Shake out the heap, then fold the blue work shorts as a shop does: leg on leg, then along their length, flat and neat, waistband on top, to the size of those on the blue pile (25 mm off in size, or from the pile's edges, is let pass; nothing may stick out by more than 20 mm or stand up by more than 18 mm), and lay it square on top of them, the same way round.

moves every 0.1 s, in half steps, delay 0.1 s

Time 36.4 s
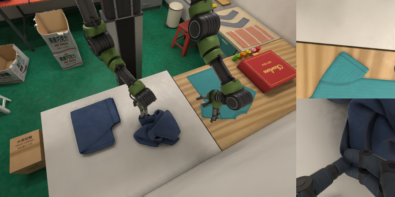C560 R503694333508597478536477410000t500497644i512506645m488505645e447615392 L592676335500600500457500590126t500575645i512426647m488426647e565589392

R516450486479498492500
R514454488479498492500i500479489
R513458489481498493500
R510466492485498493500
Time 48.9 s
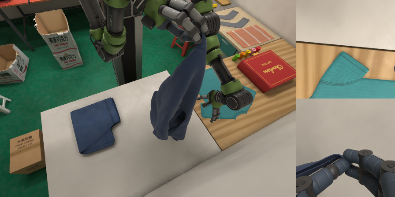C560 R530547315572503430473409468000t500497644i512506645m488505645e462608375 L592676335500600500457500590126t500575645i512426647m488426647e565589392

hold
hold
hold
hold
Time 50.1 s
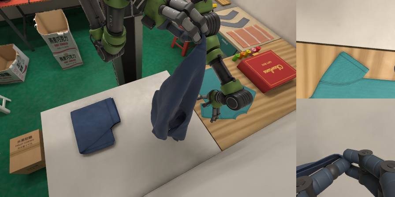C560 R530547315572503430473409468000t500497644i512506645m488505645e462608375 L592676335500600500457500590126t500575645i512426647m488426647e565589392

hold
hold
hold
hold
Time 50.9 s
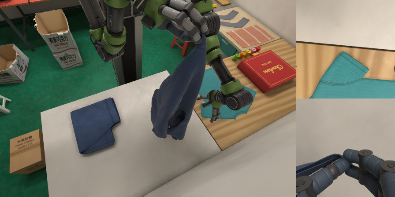C560 R530547315572503430473409468000t500497644i512506645m488505645e462608375 L592676335500600500457500590126t500575645i512426647m488426647e565589392

hold
hold
hold
hold
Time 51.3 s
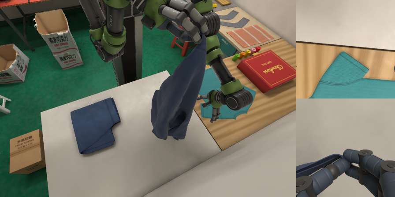C560 R530547315572503430473409468000t500497644i512506645m488505645e462608375 L592676335500600500457500590126t500575645i512426647m488426647e565589392

hold
hold
hold
hold
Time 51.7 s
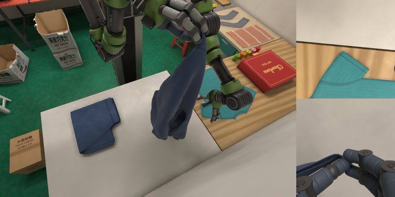C560 R530547315572503430473409468000t500497644i512506645m488505645e462608375 L592676335500600500457500590126t500575645i512426647m488426647e565589392

hold
hold
hold
hold
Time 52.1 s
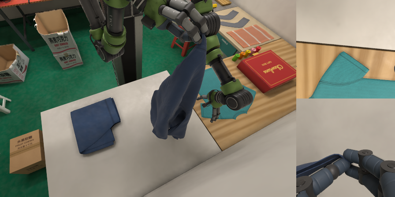C560 R530547315572503430473409468000t500497644i512506645m488505645e462608375 L592676335500600500457500590126t500575645i512426647m488426647e565589392

hold
hold
hold
hold
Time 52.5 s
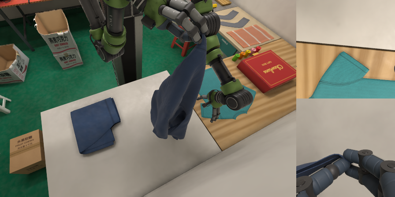C560 R530547315572503430473409468000t500497644i512506645m488505645e462608375 L592676335500600500457500590126t500575645i512426647m488426647e565589392

hold
hold
hold
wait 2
L497498501496502502500
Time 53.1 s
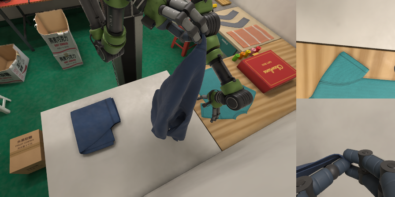C560 R530547315572503430473409468000t500497644i512506645m488505645e462608375 L592676335500600500457500590126t500575645i512426647m488426647e565589392

L497498498491506506500
L496496495486510512500
L495496492479514515500
L494494491475518518500
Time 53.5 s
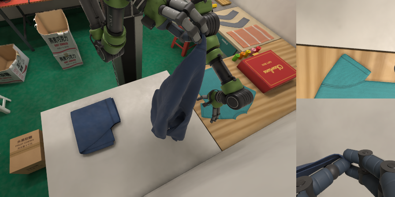C560 R530547315572503430473409468000t500497644i512506645m488505645e462608375 L592676334496600495460503592126t500575645i512426647m488426647e565591394

L492492493472522518500
L492488493470524519500
L491486495468524518500
L491482495469524516500
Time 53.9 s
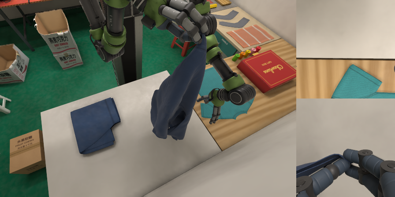C560 R530547315572503430473409468000t500497644i512506645m488505645e462608375 L591675331484597480471514595126t500575645i512426647m488426647e565596400

L492480498469524516500
L491478499468526514500
L492474502468526514500
L491472504467526512500
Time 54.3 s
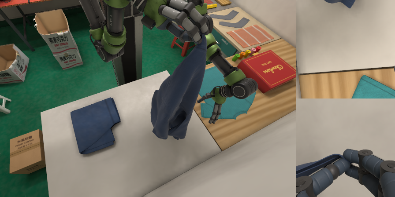C560 R530547315572503430473409468000t500497644i512506645m488505645e462608375 L589671330471590466483530594126t500575645i512426647m488426647e564600406

L491470506468526511500
L491470511468528511500
L490468513469528509500
L489466514468528506500
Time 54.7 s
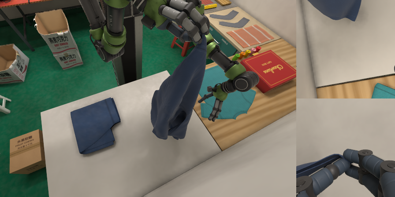C560 R530547315572503430473409468000t500497644i512506645m488505645e462608375 L588667331460580456495546589126t500575645i512426647m488426647e563603412

L490466517469528505500
L488464520467528504500
L488462523467530504500
L489462526468530502500
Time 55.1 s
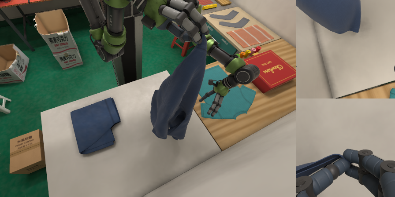C560 R530547315572503430473409468000t500497644i512506645m488505645e462608375 L586661333450570449507562578126t500575645i512426647m488426647e561607418

L488462528469530500500
L487462529468530499500
L487462532469530497500
L486462534469530497500
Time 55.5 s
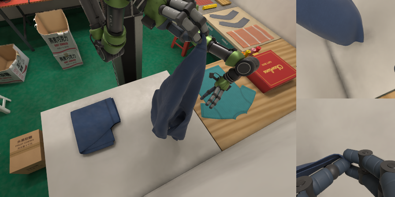C560 R530547315572503430473409468000t500497644i512506645m488505645e462608375 L584654338441561447520575563126t500575645i512426647m488426647e559610424

L487462537470530496500
L486462538471530494500
L485462540469530493500
L484462542470530491500
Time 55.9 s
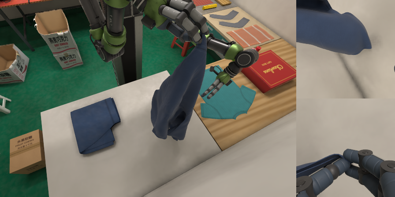C560 R530547315572503430473409468000t500497644i512506645m488505645e462608375 L582648344433553448532583545126t500575645i512426647m488426647e556612430

L483464543470530491500
L485464544471530490500
L484466546472530488500
L484466546472530485500
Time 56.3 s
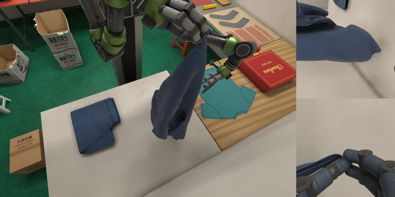C560 R530547315572503430473409468000t500497644i512506645m488505645e462608375 L579642351427549452543587524126t500575645i512426647m488426647e552614435

L484468546472530485500
L485468547472530485500
L484468549473530483500
L484470549475528483500
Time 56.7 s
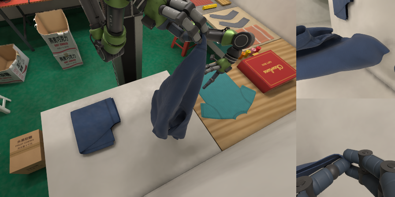C560 R530547315572503430473409468000t500497644i512506645m488505645e462608375 L577637358424548457553585501126t500575645i512426647m488426647e548615441

L484470549475528483500
L483472548476528481500
L483472548475528480500
L485476544477528479500
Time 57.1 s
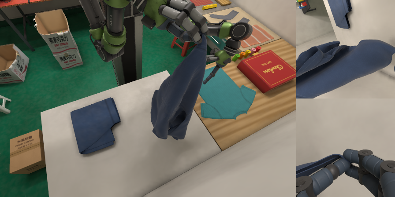C560 R530547315572503430473409468000t500497644i512506645m488505645e462608375 L574632366423551462561577480126t500575645i512426647m488426647e544616445

L487478541479524480500
L489482533484520483500
L492486525488514488500
L494492517492510493500
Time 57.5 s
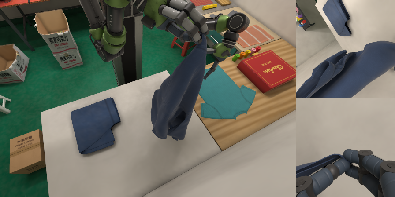C560 R530547315572503430473409468000t500497644i512506645m488505645e462608375 L572629373424556467565567464126t500575645i512426647m488426647e540616449

hold
hold
L497498501
hold
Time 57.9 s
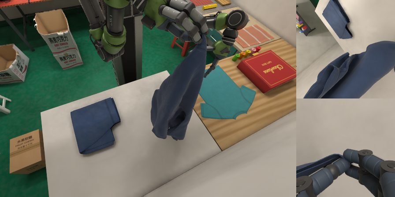C560 R530547315572503430473409468000t500497644i512506645m488505645e462608375 L572628374424556468565565460126t500575645i512426647m488426647e539616449

hold
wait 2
L495496504
hold
hold
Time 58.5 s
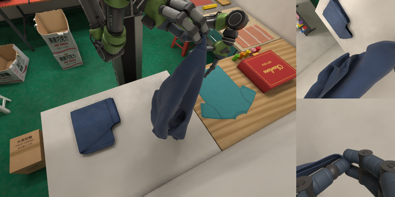C560 R530547315572503430473409468000t500497644i512506645m488505645e462608375 L572628374424556468565565460126t500575645i512426647m488426647e539616449

hold
hold
L496500502497498505500t500499500i500501500m500501500
L493500503494498510500
L488500504490496517500t500496501i500503501m500503501
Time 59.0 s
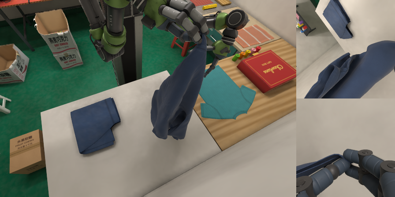C560 R530547315572503430473409468000t500497644i512506645m488505645e462608375 L571628374423555467564565460126t500575646i512427647m488427647e539616450

L484500504487496525500t500497500i500503500m500503500
L479502504486496531500t500495502i500504502m500504502
L479502504485494536500t500498500i500502500m500502500
L477502503486494538500t500496501i500503501m500503501
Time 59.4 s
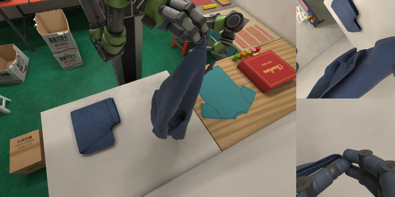C560 R530547315572503430473409468000t500497644i512506645m488505645e462608375 L569628374417541462555571456123t500570647i512430648m488430648e537617451

L477502503488494539500t500490503i500508502m500508502
L476502502489494540500t500500499i500499499m500499499
L477502500491492541500t500493501i500505501m500505501
L477504500493492542500t500504497i500498498m500498498
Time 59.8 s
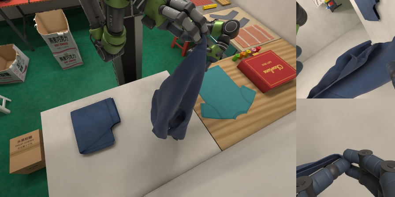C560 R530547315572503430473409468000t500497644i512506645m488505645e462608375 L565628374412518457540578452114t500565648i512434648m488434648e535617453

L477504500496492542500t500498500i500502500m500502500
L476504502497494543500t500488502i500510502m500510502
L476502502500494542500t500500499i500500499m500500499
L477502500500494542500t500496500i500503500m500503500
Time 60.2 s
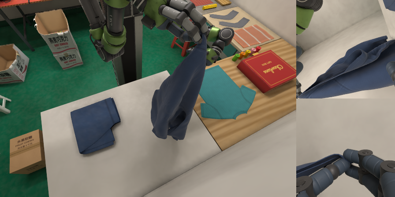C560 R530547315572503430473409468000t500497644i512506645m488505645e462608375 L561628374412495453521585451103t500559648i512439649m488439649e532616454

L475504499503494542500t500505498i500496498m500496498
L475504499503494542500t500500499i500499499m500499499
L475504499505494543500t500492501i500506501m500506501
L476504497506494541500t500501499i500499499m500499499
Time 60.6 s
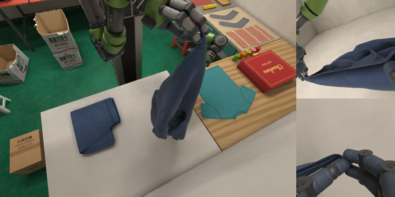C560 R530547315572503430473409468000t500497644i512506645m488505645e462608375 L558628373418474450501588453107t500561646i512437647m488437647e530616456

L474504496507494542500t500494501i500505501m500505501
L474504496508494540500t500504499i500499499m500499499
L474502496510494541500t500498500i500501500m500501500
L474502496510494541500t500490500i500507501m500507501
